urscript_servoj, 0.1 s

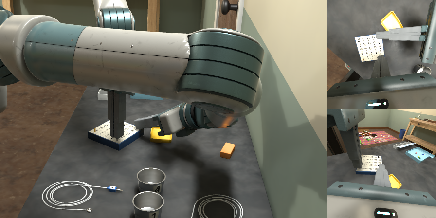R joints -55 106 23 120 163 -46 70, 397 -253 836, -11 88 -46, 99 12 0, 0. L joints 106 -23 -99 98 -77 73 132, 315 -263 845, 0 -1 -100, 24 -97 1, 1. Torso joints 579. Camera -224 -989 1343, 62 65 -43, 74 -67 4
servoj([-0.9631, 1.8572, 0.4100, 2.0950, 2.8449, -0.7999, 1.2139]) # right
rq_move(255) # right
servoj([1.8537, -0.4011, -1.7248, 1.7182, -1.3501, 1.2693, 2.3116]) # left
rq_move(252) # left
set_torso([0.579])

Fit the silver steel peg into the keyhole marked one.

servoj([-0.9650, 1.8608, 0.4070, 2.0951, 2.8402, -0.7935, 1.2156]) # right
servoj([1.8463, -0.4022, -1.7354, 1.7186, -1.3579, 1.2624, 2.3126]) # left
rq_move(255) # left
